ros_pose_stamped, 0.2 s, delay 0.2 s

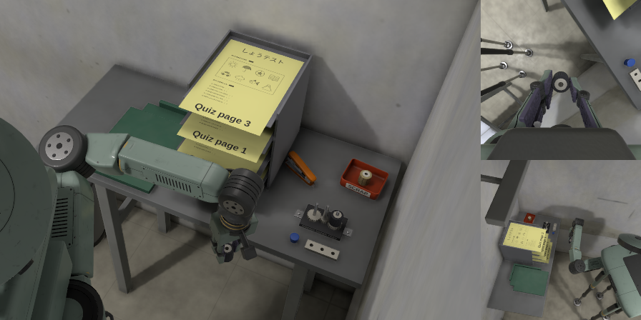R 505 248 930, -7 14 -99, 91 41 -1, 30. Base. Camera 461 -417 1982, 6 66 -75, 100 -3 5
pose: {position: {x: 0.5051, y: 0.2482, z: 0.9304}, orientation: {x: -0.544, y: -0.836, z: -0.038, w: 0.066}}
gripper: {position: 0.0297}
base: {forward: 0.0000, left: 0.0000, turn_left: 0.000}

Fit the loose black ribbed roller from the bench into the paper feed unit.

pose: {position: {x: 0.5790, y: 0.3018, z: 0.9303}, orientation: {x: -0.446, y: -0.892, z: -0.032, w: 0.072}}
gripper: {position: 0.0002}
base: {forward: -0.0001, left: 0.0000, turn_left: 0.000}
